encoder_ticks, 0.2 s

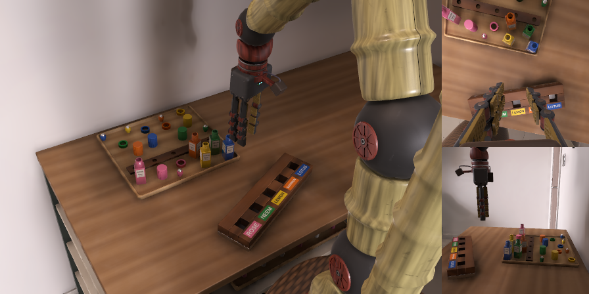R joints 28 10 13 110 1 46 -29, 472 -236 186, 1 0 -100, 0 -100 0, 42. Torso joints 177. Base. Camera -58 475 878, 50 -58 -65, -74 -67 4
2370,2159,2201,3298,2054,2575,1722,42,177,0,0,2048

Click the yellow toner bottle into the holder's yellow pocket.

2371,2159,2201,3299,2055,2574,1720,42,177,2,-17,2068
